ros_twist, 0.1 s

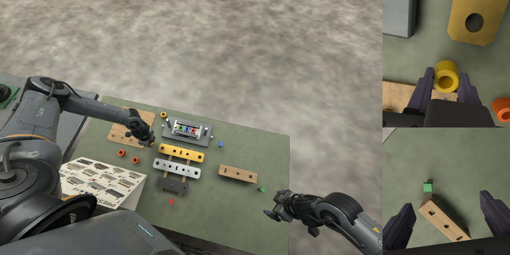R 350 -300 212, 0 0 -100, -98 18 0, 94. L 280 378 38, 0 0 -100, -94 -35 0, 37. Base. Camera 206 31 939, 30 20 -93, 56 -83 0

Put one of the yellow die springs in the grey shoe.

right_twist: {linear: {x: 0.000, y: 0.000, z: 0.000}, angular: {x: 0.00, y: 0.00, z: 0.00}}
right_gripper: {position: 0.094}
left_twist: {linear: {x: 0.082, y: -0.085, z: 0.117}, angular: {x: 0.00, y: 0.00, z: 0.00}}
left_gripper: {position: 0.000}
cmd_vel: {linear: {x: 0.000, y: 0.000}, angular: {z: 0.00}}
